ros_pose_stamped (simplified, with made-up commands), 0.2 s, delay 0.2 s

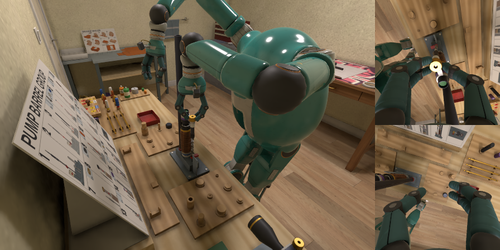R 498 -94 334, 22 15 -96, 57 -82 0, 45, tips 0 -32 145, 12 30 147, -12 30 147. L 391 142 264, 1 -1 -100, 99 -12 1, 19, tips 0 17 144, 12 -18 146, -12 -19 146. Base. Camera 542 733 617, -19 -82 -54, -97 23 -1
right_pose: {position: {x: 0.4979, y: -0.0936, z: 0.3338}, orientation: {x: -0.945, y: -0.299, z: -0.127, w: 0.040}}
right_gripper: {position: 0.0447}
right_thumb: {thumb_x: 0.0000, thumb_y: -0.0317, thumb_z: 0.1454}
right_index: {index_x: 0.0115, index_y: 0.0302, index_z: 0.1466}
right_middle: {middle_x: -0.0115, middle_y: 0.0300, middle_z: 0.1466}
left_pose: {position: {x: 0.3911, y: 0.1419, z: 0.2636}, orientation: {x: 0.747, y: 0.664, z: 0.001, w: 0.008}}
left_gripper: {position: 0.0190}
left_thumb: {thumb_x: 0.0000, thumb_y: 0.0175, thumb_z: 0.1442}
left_index: {index_x: 0.0115, index_y: -0.0184, index_z: 0.1463}
left_middle: {middle_x: -0.0115, middle_y: -0.0188, middle_z: 0.1460}
base: {forward: 0.0000, left: 0.0000, turn_left: 0.000}

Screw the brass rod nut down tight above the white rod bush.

right_pose: {position: {x: 0.4981, y: -0.0938, z: 0.3338}, orientation: {x: -0.945, y: -0.299, z: -0.127, w: 0.040}}
right_gripper: {position: 0.0449}
right_thumb: {thumb_x: 0.0000, thumb_y: -0.0320, thumb_z: 0.1454}
right_index: {index_x: 0.0115, index_y: 0.0307, index_z: 0.1468}
right_middle: {middle_x: -0.0115, middle_y: 0.0306, middle_z: 0.1467}
left_pose: {position: {x: 0.3913, y: 0.1436, z: 0.2635}, orientation: {x: 0.394, y: 0.919, z: -0.001, w: 0.007}}
left_gripper: {position: 0.0153}
left_thumb: {thumb_x: 0.0000, thumb_y: 0.0175, thumb_z: 0.1446}
left_index: {index_x: 0.0115, index_y: -0.0178, index_z: 0.1462}
left_middle: {middle_x: -0.0115, middle_y: -0.0146, middle_z: 0.1446}
base: {forward: 0.0003, left: 0.0000, turn_left: 0.000}
